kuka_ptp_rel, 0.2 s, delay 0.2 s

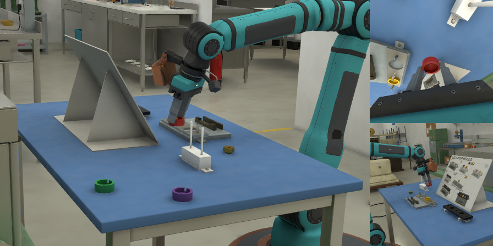R joints -8 -20 121 -16 70 61, 490 2 86, 21 -23 -95, 75 66 1, 42. Camera 1091 1527 476, -37 -90 -24, -93 37 3

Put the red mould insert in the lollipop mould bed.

PTP_REL {A1 3.13, A2 -0.60, A3 0.17, A4 -0.12, A5 4.15, A6 11.76}
GRIP(31.8)
